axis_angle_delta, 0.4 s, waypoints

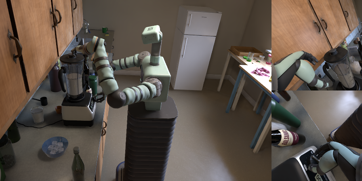R 405 -60 159, 90 0 -43, -41 -32 -86, 26, tips 13 20 104, 19 59 105, 3 58 105. L 449 166 577, 16 -44 -88, -88 34 -33, 60, tips 13 -3 105, 17 -75 105, 4 -76 105. Base. Camera 212 1310 1036, -7 -86 -50, -100 4 7

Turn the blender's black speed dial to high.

right position: 0.0 -0.1 -0.1; rotation: 0.91 0.00 -0.43 39.0; gripper: 1.1; thumb: 0.0 0.7 -0.1; index: -0.1 -0.5 -0.1; middle: 0.0 -0.1 0.0
left position: 0.0 -0.1 0.0; rotation: 0.38 -0.29 -0.88 0.9; gripper: 6.0; thumb: 0.0 0.0 0.0; index: 0.1 0.0 0.0; middle: 0.0 0.0 0.0
base: 0.0 0.0 0.0
